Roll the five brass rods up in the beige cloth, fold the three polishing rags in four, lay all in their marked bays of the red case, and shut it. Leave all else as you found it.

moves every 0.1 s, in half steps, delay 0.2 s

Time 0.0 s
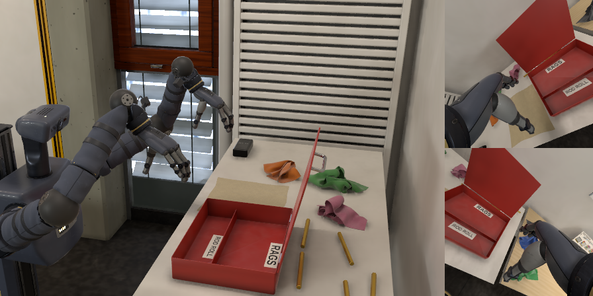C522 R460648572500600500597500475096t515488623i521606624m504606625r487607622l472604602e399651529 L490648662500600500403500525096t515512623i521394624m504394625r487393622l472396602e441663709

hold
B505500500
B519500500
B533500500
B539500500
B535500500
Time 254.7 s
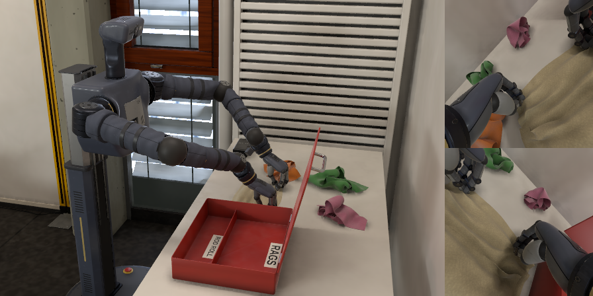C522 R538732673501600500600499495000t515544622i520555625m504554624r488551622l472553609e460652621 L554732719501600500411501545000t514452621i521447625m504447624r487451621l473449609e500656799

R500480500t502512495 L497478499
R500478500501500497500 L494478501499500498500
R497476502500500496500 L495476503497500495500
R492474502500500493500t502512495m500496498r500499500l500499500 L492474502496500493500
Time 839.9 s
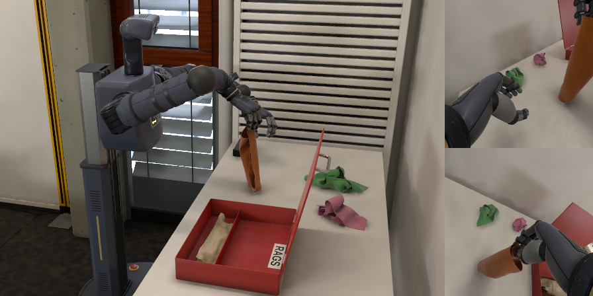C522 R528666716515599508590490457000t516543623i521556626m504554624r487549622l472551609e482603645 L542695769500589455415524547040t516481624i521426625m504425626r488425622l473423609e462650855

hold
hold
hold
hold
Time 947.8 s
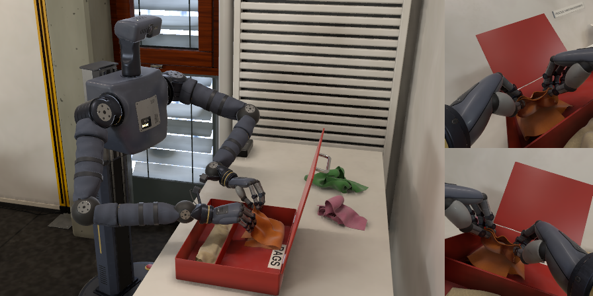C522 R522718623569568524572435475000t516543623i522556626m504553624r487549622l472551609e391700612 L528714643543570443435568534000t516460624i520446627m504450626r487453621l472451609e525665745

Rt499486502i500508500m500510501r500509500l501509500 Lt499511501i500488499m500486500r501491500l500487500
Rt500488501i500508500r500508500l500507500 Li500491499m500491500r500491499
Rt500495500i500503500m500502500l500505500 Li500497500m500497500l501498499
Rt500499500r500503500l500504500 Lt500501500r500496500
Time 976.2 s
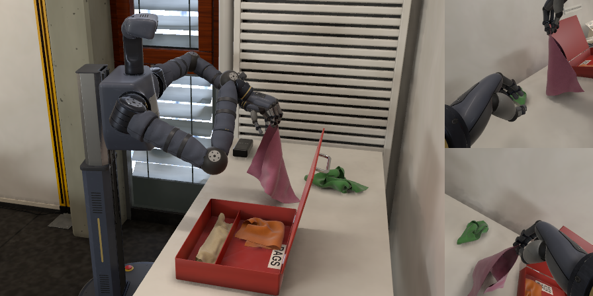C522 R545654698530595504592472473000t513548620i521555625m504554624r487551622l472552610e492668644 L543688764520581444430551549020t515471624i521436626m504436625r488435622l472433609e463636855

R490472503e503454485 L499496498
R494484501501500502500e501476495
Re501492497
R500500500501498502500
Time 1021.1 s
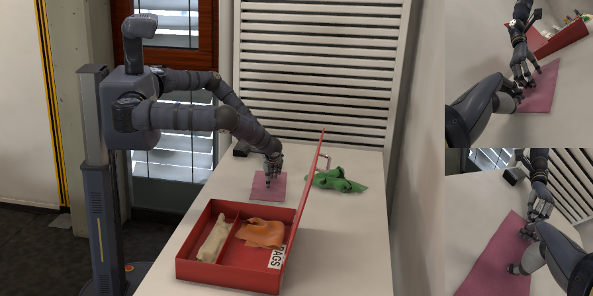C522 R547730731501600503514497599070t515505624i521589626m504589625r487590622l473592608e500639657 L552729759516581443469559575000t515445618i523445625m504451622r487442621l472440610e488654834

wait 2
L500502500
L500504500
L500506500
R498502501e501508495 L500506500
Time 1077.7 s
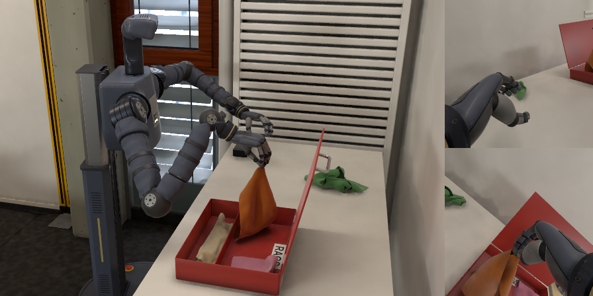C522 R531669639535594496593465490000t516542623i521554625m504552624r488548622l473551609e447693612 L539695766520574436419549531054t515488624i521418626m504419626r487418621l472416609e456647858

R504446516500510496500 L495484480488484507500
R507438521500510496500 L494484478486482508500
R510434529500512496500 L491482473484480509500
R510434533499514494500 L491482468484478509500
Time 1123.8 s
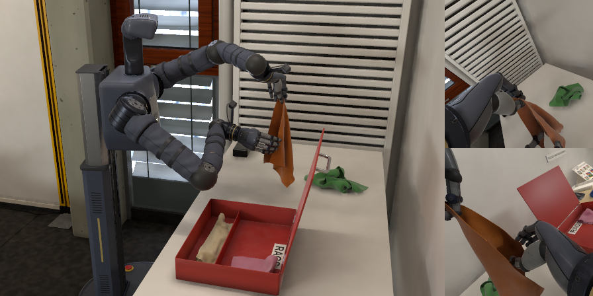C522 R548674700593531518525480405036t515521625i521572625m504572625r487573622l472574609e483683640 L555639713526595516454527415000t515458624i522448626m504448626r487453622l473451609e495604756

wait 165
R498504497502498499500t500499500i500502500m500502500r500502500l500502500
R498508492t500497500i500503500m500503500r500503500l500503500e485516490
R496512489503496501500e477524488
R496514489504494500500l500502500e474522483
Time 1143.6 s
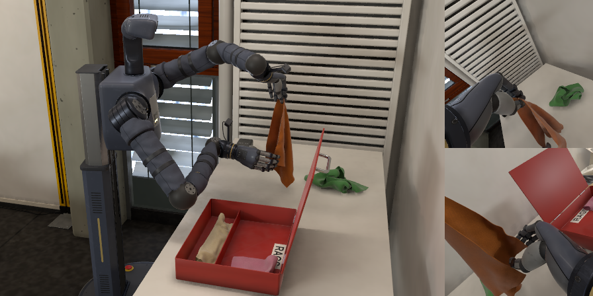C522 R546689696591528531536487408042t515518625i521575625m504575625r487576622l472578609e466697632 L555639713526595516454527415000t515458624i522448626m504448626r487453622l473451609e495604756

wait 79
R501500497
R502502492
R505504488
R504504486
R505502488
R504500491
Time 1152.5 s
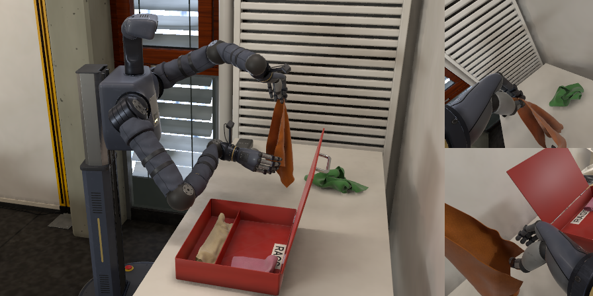C522 R547690693591528531536487408042t515518625i521575625m504575625r487576622l472578609e465696630 L555639713526595516454527415000t515458624i522448626m504448626r487453622l473451609e495604756

hold
Rt500507500i500495500m500495500r500495500l500494500
Rt500513500i500488500m500488500r500488500l500487500
Rt500513500i500488500m500488500r500488500l500487500
Rt500512500i500488500m500488500r500488500l500488500
Rt500506498i500497499m500499499r500494500l500496500
Rt502519493i499490497m500495498r500495500l500496500
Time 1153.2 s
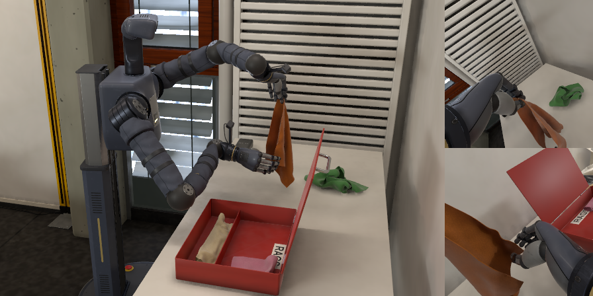C522 R547690693591528531536487408019t515530625i521564625m504564625r487565622l472565609e465697630 L555639713526595516454527415000t515458624i522448626m504448626r487453622l473451609e495604756

Rt500504499i500498500m500499500
Rt501516495i500490498m500494499
Rt503524488i499485494m500492497r500497500l501497500
Rt504531481i499481491m500489495r500496500l501496500
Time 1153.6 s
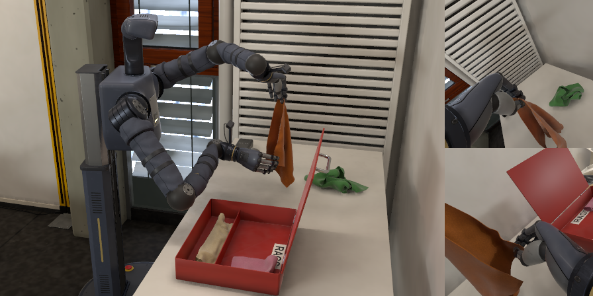C522 R547690693591528531536487408002t516542622i521558624m504560624r487559622l472560609e465697630 L555639713526595516454527415000t515458624i522448626m504448626r487453622l473451609e495604756

Rt504526485i499482492m500492497r500496500l500496500
Rt504521489i499484494m501495499r500497500
Rt503516493i498486495m501497500r500498500l500498500
Rt502511495i498488496m501498500r500498500l500498500
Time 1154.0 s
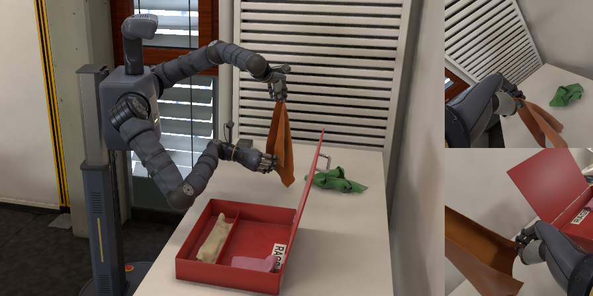C522 R547690693591528531536487408000t515548620i523556624m504553622r487555622l472556609e465697630 L555639713526595516454527415000t515458624i522448626m504448626r487453622l473451609e495604756

Rt502506498i499491497m500499500r500498500l500498500
Rt501502500i498493498m500500501r500498500l500498500
Rt501499501i498494499m500501501
Rt501496502i499496499m500502501
Rr500499500l500499500
Rt500496502
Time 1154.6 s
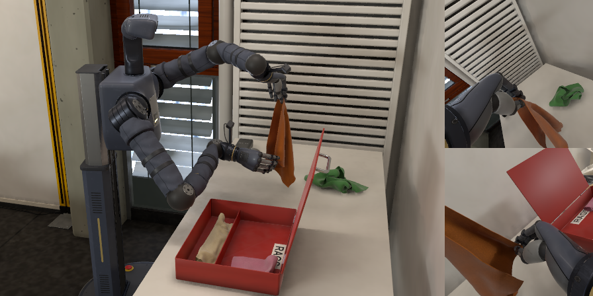C522 R547690693591528531536487408000t515546622i521557626m504553624r487551622l472553609e465697630 L555639713526595516454527415000t515458624i522448626m504448626r487453622l473451609e495604756

Rt501502500i499494498m500500501r500499500
Rt501510497i499490497m500498500
Rt502515494i499488496m500497499r500499500l500499500
Rt502515493i499488495m500496498r500499500
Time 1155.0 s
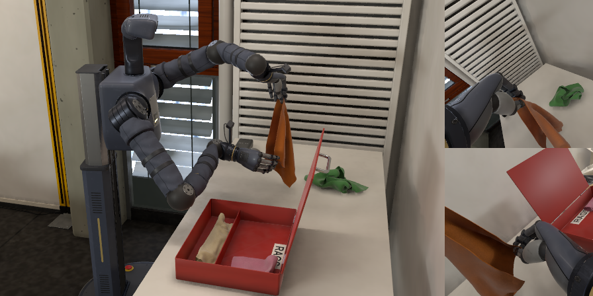C522 R547690693591528531536487408000t515544623i521556626m504553624r487550622l472552609e465697630 L555639713526595516454527415000t515458624i522448626m504448626r487453622l473451609e495604756

Rt502515493i498487495r500498500l500498500
hold
hold
Rm501497499
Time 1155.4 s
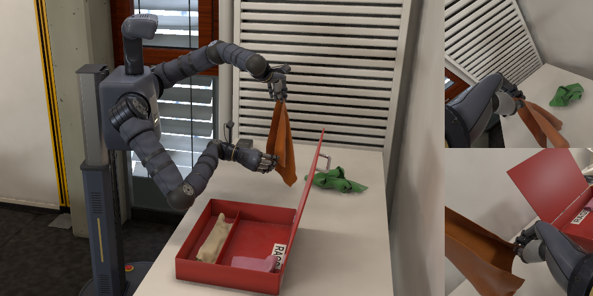C522 R547690693591528531536487408000t515545623i521556626m504552624r487549622l472551609e465697630 L555639713526595516454527415000t515458624i522448626m504448626r487453622l473451609e495604756

hold
hold
hold
hold
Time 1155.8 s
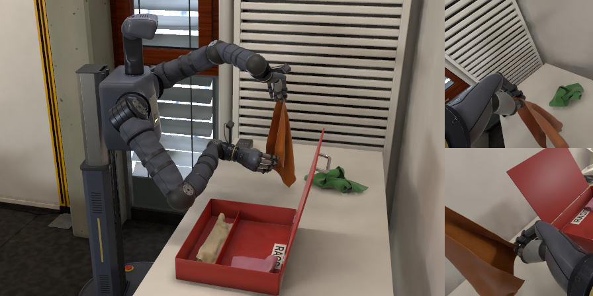C522 R547690693591528531536487408000t515545623i521555626m504552624r487548622l472550609e465697630 L555639713526595516454527415000t515458624i522448626m504448626r487453622l473451609e495604756

hold
hold
hold
hold
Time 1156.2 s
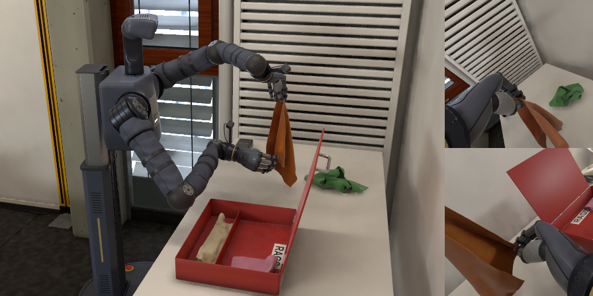C522 R547690693591528531536487408000t515545623i521555626m504552624r487548622l472550609e465697630 L555639713525595516454527415000t515458624i522448626m504448626r487453622l473451609e495604756

hold
hold
hold
hold
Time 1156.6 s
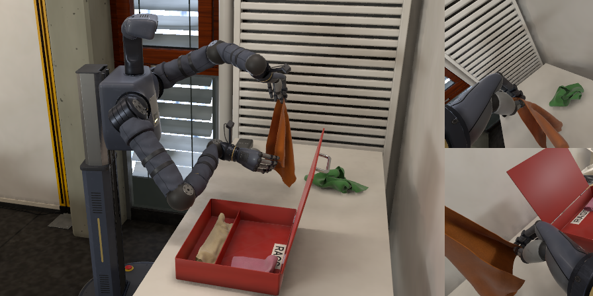C522 R547690693591528531536487408000t515545623i521555626m504552624r487548622l472550609e465697630 L555639713526595516454527415000t515458624i522448626m504448626r487453622l473451609e495604756

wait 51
R499500498498496501500 L499500503500506500500
R497498499495492503500 L500502507500512500500e501486525
R496494498490488506500 L500502512500518500500
R496492498489486509500e502474471 L497502515500524500500e511496551
R496490498489484509500 L498504517500526500500e518508556
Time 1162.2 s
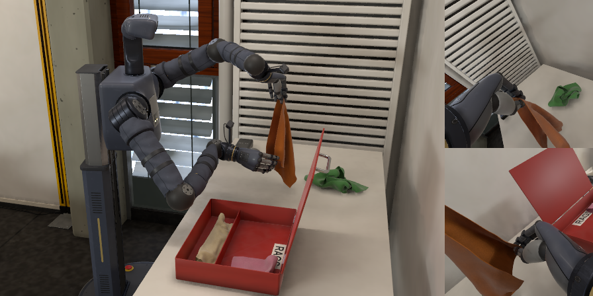C522 R547690693589531534540485410000t515545623i521555626m504552624r487548622l472550609e464696628 L555639714527595515449527418000t515458624i522448626m504448626r487453622l473451609e496602758

R497490499487484510500 L501508518500526500500
R496492500487484510500 L501508518500526500500
R495490499487484510500 L498506520500526500500
R493488500487482510500 L496508521500526500500
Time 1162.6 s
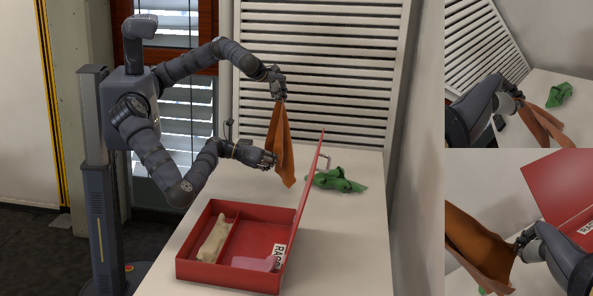C522 R546688692582540541552480417000t515545623i521556626m504552624r487548622l472550609e465690622 L555640717529595509434527430000t515458624i522448626m504448626r487453622l473451609e498602770

R495486499486482508500 L498508520500524500500
R496486500486484508500 L499510522498524501500
R494486501489484509500 L499510522498526501500
R494486501489484509500 L497510523500526500500
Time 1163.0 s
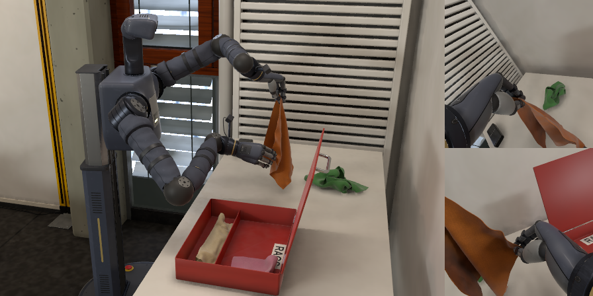C522 R545686692573550546563476427000t515545623i521556626m504552624r487548622l472550609e464685616 L554642721530595504422527444000t515458624i522448626m504448626r487453622l473451609e499603782

R494486501487484510500 L497510523500526500500
R494486501487482510500e504462479 L497512523500526500500e492506558
R494486501487482510500 L498512524500526500500
R492486502484484509500 L499510526501526502500
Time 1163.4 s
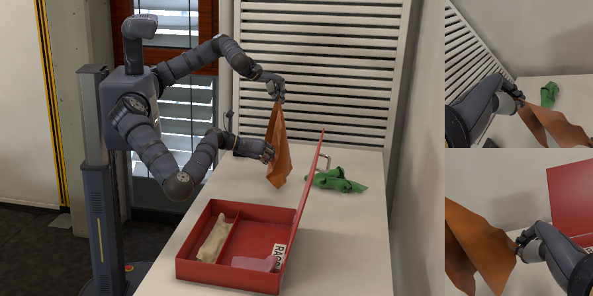C522 R543683693563559550574474437000t515545623i521556626m504552624r487548622l472550609e465679612 L554645726530595497412527461000t515458624i522448626m504448626r487453622l473451609e499604795

R493484504483488510500 L497512527501526502500
R495482507483488510500 L497514527501526502500
R494482510482486508500 L499516531501524502500
R493482508482488508500 L498518533502524503500
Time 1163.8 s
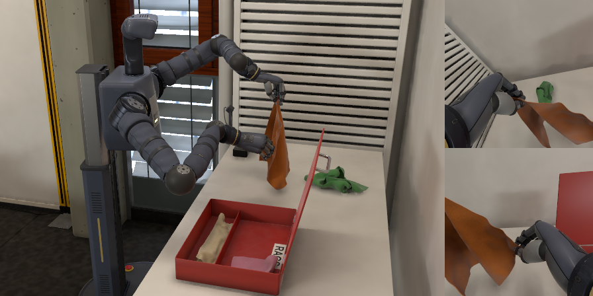C522 R541681694553570549582473449000t515545623i521556626m504552624r487548622l472550609e466671609 L553647731529596492406527480000t515458624i522448626m504448626r487453622l473451609e497607808

R493480511483488510500 L496520532502526503500
R493480511481488511500 L496520532499526503500e474520556
R493478511480488509500 L495520535499526503500
R491478512482488508500e523462508 L493520536502526503500
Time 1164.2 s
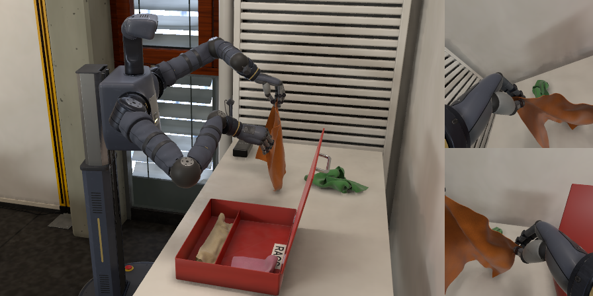C522 R539677696543579543588473461000t515545623i521556626m504552624r487548622l472550609e470666610 L552652738525596488403525499000t515458624i522448626m504448626r487453622l473451609e493612820

R491478512483488510500e522464510 L492522534502526503500
R488478511481488511500 L490522531501526502500
R486476512480488509500 L489522529501524502500
R485476511482486508500 L488522528502524503500
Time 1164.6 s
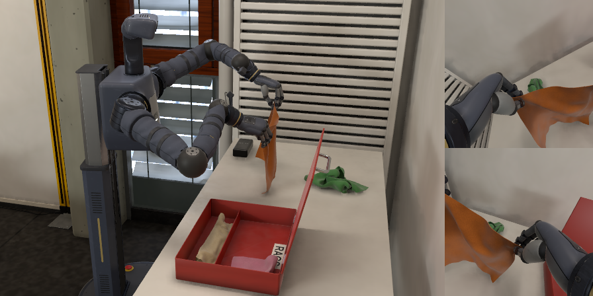C522 R537673698533588534593475473000t515545623i521556626m504552624r487548622l472550609e475658612 L551656745520597485404522519000t515458624i522448626m504448626r487453622l473451609e487617831

R483476510482488508500 L484522528502526503500
R475476509479490507500 L475522526501522502500
R469476511478492506500 L470520524502518499500
R471478510481494504500 L472516520502514499500
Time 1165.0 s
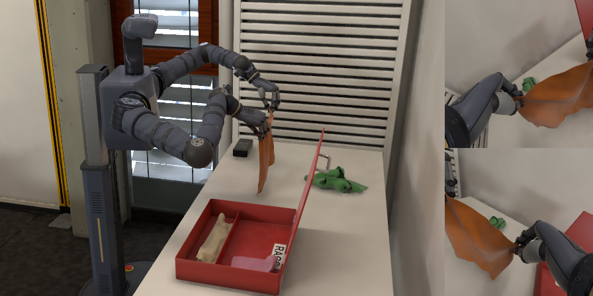C522 R533668700525594524597478486000t515545623i521556626m504552624r487548622l472550609e480652615 L547661752515597483409520537000t515458624i522448626m504448626r487453622l473451609e481622840

R476484507486496503500 L477512513502510499500
R488492502 L487508505
L496502500501502502500
hold
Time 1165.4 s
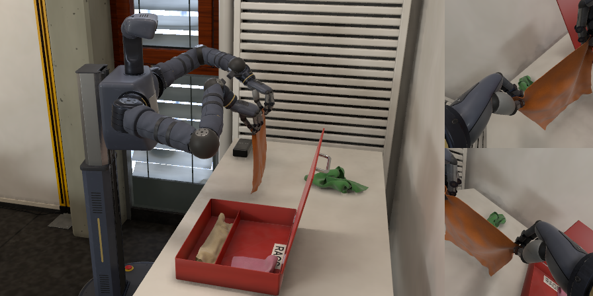C522 R527664701521597512598480492000t515545623i521556626m504552624r487548622l472550609e484646619 L542665755514597482413521545000t515458624i522448626m504448626r487453622l473451609e475625846

hold
hold
hold
hold
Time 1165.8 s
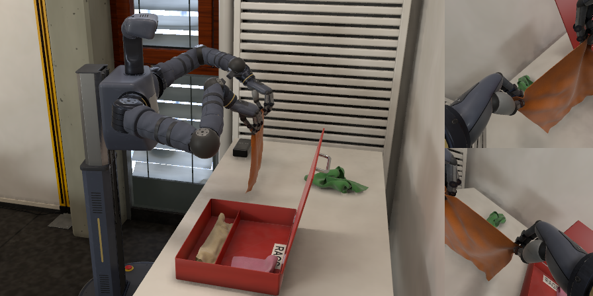C522 R527664701521597512598480492000t515545623i521556626m504552624r487548622l472550609e485645620 L542665755513598483413520546000t515458624i522448626m504448626r487453622l473451609e475626846

hold
hold
L500500500
hold
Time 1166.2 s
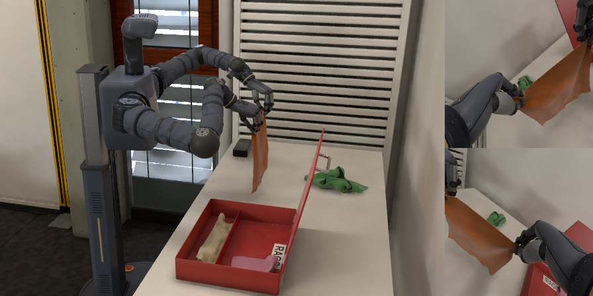C522 R527664701521597513598480492000t515545623i521556626m504552624r487548622l472550609e485645620 L542665755513598483413520546000t515458624i522448626m504448626r487453622l473451609e475626846

hold
hold
hold
L500500500
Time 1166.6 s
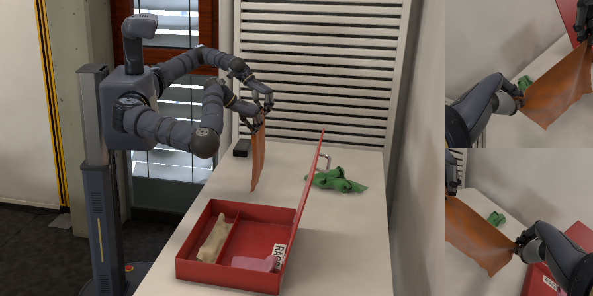C522 R527664701521597512598480492000t515545623i521556626m504552624r487548622l472550609e485646620 L542665755513598483413520546000t515458624i522448626m504448626r487453622l473451609e475626846

hold
hold
hold
hold
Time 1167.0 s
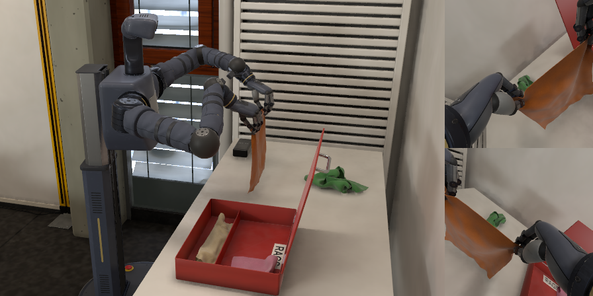C522 R527664701521597513598480492000t515545623i521556626m504552624r487548622l472550609e485646620 L542665755513598483413520546000t515458624i522448626m504448626r487453622l473451609e475626846

hold
hold
hold
hold
